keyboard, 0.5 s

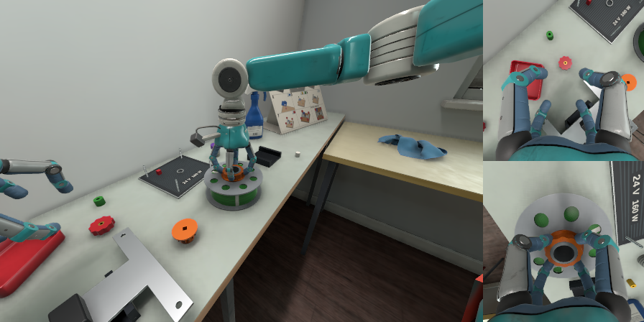R -22 233 357, -1 100 0, 11 0 99, 48, tips 0 -30 122, 31 0 122, 0 31 122, -30 0 122. L -287 169 158, -10 86 50, 57 -37 74, 65, tips 0 39 123, 40 0 123, 0 -39 123, -39 0 124. Base. Head -32 30. Camera 1238, 0 50 87, 100 0 0

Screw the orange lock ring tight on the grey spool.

R> f2 e12 x15
